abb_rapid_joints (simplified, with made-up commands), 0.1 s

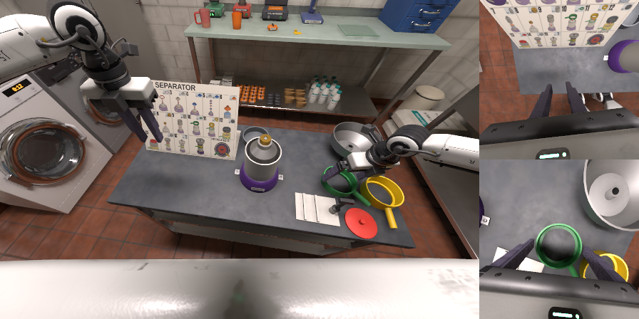R joints 85 72 -112 104 -104 56 -147, 442 -395 53, 17 1 -98, 6 -100 0, 128. L joints 94 51 -85 101 -87 97 -132, 468 256 249, 1 0 -100, -3 -100 0, 35. Torso joints 350. Base. Camera 143 0 589, 58 0 -81, 0 -100 0
T_ROB_R: MoveAbsJ [85.3,72.2,-112.0,103.7,-104.2,56.2,-147.0], v10, fine, tool0;
T_ROB_R: g_MoveTo 128.0;
T_ROB_L: MoveAbsJ [93.6,51.3,-85.2,101.0,-86.9,96.9,-131.7], v10, fine, tool0;
T_ROB_L: g_MoveTo 35.5;
Set_torso [350.1];
Set_base [0.0,0.0,0.0];

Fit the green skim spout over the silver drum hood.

T_ROB_R: MoveAbsJ [83.1,70.8,-112.6,102.3,-105.9,53.9,-145.8], v150, fine, tool0;
Set_base [0.0,0.1,0.0];
